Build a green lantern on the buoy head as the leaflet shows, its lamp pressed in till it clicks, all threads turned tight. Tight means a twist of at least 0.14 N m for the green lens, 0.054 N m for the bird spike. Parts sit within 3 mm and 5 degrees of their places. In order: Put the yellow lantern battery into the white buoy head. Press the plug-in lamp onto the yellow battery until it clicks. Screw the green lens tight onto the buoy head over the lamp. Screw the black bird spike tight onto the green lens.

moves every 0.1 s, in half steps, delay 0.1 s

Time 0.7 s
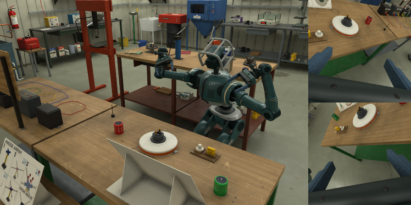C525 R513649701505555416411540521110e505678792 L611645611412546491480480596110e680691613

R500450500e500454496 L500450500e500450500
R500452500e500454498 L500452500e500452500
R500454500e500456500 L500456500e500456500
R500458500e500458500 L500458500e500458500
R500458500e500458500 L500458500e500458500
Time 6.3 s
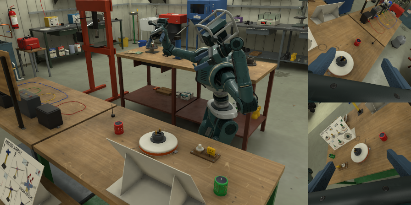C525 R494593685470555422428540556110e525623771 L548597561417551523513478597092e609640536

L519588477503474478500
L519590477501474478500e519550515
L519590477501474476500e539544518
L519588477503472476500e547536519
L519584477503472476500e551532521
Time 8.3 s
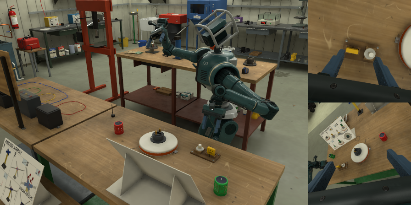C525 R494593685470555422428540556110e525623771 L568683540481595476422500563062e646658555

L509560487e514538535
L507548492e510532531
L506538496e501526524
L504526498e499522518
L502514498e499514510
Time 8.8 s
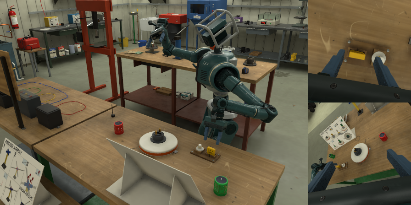C525 R494593685470555422428540556110e525623771 L570697538481595476422500563062e650668564

hold
hold
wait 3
L498498500
hold
hold
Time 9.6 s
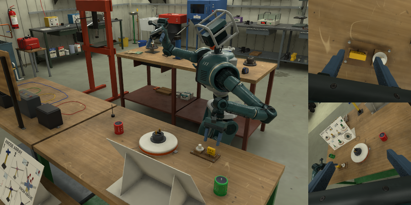C525 R494593685470555422428540556110e525623771 L570698538481595476422500563062e650670565

hold
L502520502
L506538504
L506540502
L502534502
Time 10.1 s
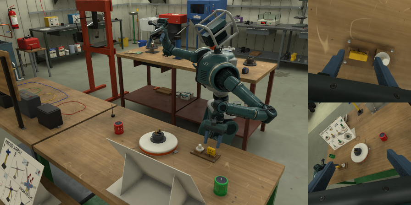C525 R494593685470555422428540556110e525623771 L570703538481595476422500563062e651670567

L500528502
L500520500
L500510500
hold
hold
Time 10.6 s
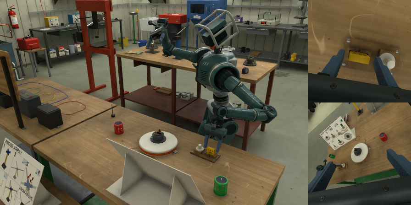C525 R494593685470555422428540556110e525623771 L570709538481595476422500563062e652672570

hold
L500500500500500500464
hold
hold
hold
hold
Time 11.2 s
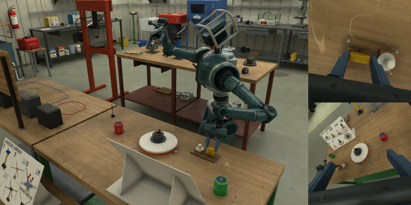C525 R494593685470555422428540556110e525623771 L570709538481595476422500563043e652672570

hold
L500486500
L500462500
L490438505
L473422514
L449420523
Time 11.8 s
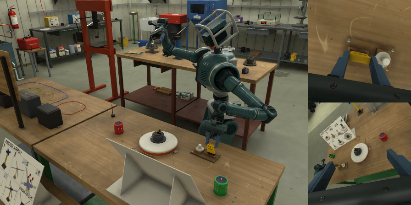C525 R494593685470555422428540556110e525623771 L570701539480595476422500563042e651671567

L428432534
L416450539e411448413
L408460544
L405470546502500502500
L403478548
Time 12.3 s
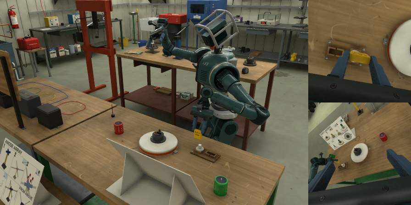C525 R494593685470555422428540556110e525623771 L550684548481595476422501563042e629659545

L403484548
L401486548
L401488548502500500500e388346497
L403492548e381374521
L409498546e392410533
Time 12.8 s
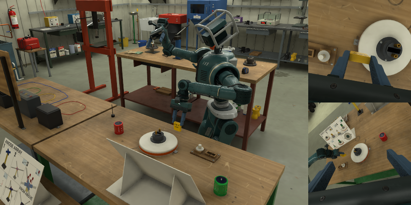C525 R494593685470555422428540556110e525623771 L523679560482595475422501562042e598622535

L414502541
L428506534
L442510530
L457516523502500502500
L473520514
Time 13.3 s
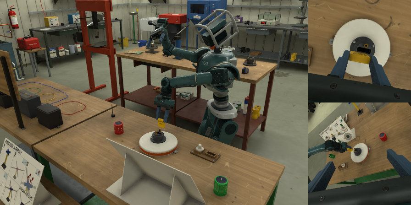C525 R494593685470555422428540556110e525623771 L502680570482595475422501562042e573605545

L488516505
Le496496504
hold
hold
hold
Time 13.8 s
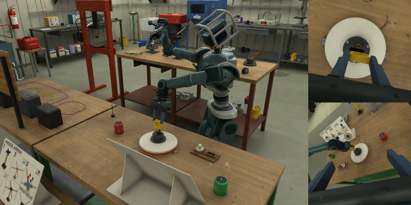C525 R494593685470555422428540556110e525623771 L499683572481595476422500562042e569604547

L500500500
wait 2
L500500498
L500502494
L499504490
L499506490
L500508494
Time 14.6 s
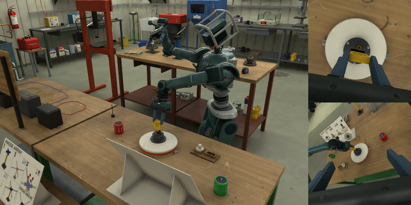C525 R494593685470555422428540556110e525623771 L499684570481595476422500562042e569605547

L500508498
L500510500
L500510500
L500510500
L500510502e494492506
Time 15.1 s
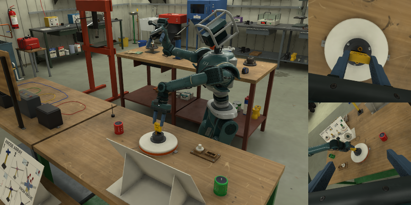C525 R494593685470555422428540556110e525623771 L499686570481595476422500562042e569606547

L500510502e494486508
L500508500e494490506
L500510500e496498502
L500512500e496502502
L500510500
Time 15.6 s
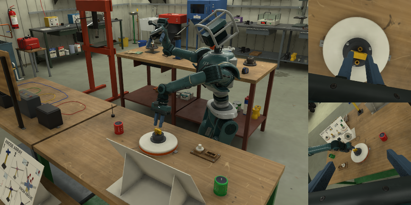C525 R494593685470555422428540556110e525623771 L499689570481595476422500562026e567604548

hold
hold
L504476498500500500528
L514456495
L547464483
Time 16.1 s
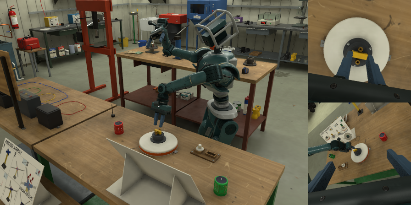C525 R494593685470555422428540556110e525623771 L499686570481595476422500562034e568604548

L580490469
L596510462
L598520462e613584451
L584522469e604602464
L571520474e593620478
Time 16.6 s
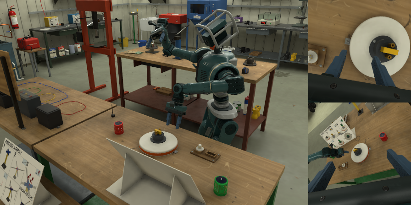C525 R494593685470554422428540556110e525623771 L522686561481595477422499562054e592614537

L565520476498502498500e586652497
L571526476e591662518
L578528469e599640540
L584530465e602610556
L578532467e596578560
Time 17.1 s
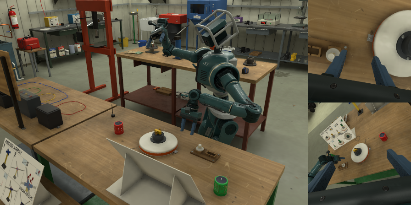C525 R494593685470555422428540556110e525623771 L541693555480595477423499564054e618653540

L568532472e582550557
L555532477498498498500e567530548
L539528484
L521524491
L512516495
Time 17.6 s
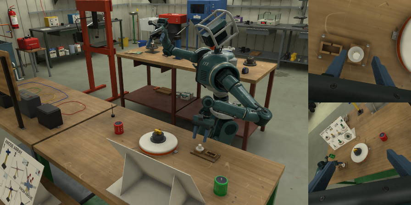C525 R494593685470555422428540556110e525623771 L556701549481595477422500563054e638667554

hold
L500502500
hold
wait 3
L502500502
hold
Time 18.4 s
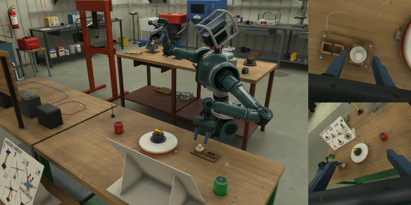C525 R494593685470555422428540556110e525623771 L557703549481595476422500563054e640668556

hold
L500504500500500500478
L500518500
L500534500
L500536498
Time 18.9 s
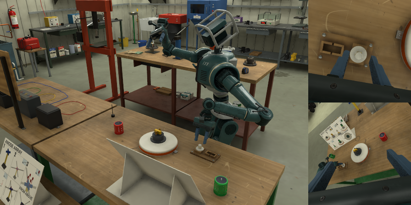C525 R494593685470555422428540556110e525623771 L557704549481595477422500563039e641668556

L500532498
L500526500
L500518502
L500510500
hold
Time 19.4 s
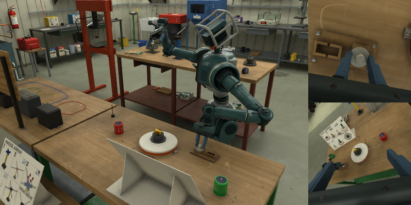C525 R494593685470555422428540556110e525623771 L557712549481595476422500563032e642669558

hold
hold
L500498500500500500468
hold
hold
hold
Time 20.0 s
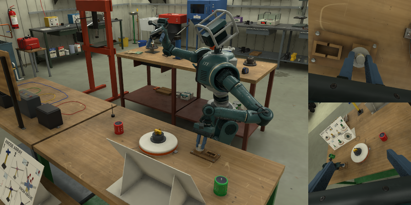C525 R494593685470555422428540556110e525623771 L557713549481595476422500563018e642669558

hold
hold
L498488502
L496464502
L482444507
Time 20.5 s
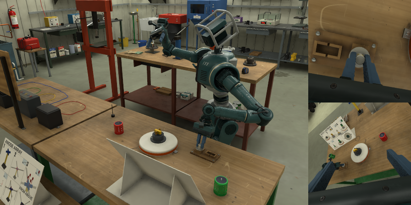C525 R494593685470555422428540556110e525623771 L557711549481595476422500563017e642669558

L461432514e443478451
L441428522e418460433
L429432526e402444430
L422436529e394418432
L418440531e396380440
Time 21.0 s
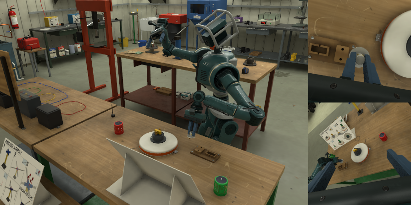C525 R494593685470555422428540556110e525623771 L543692554481595476422501563017e624661544

L422452531502502502500
L433468526
L441476522502500500500
L435482524
L420490531
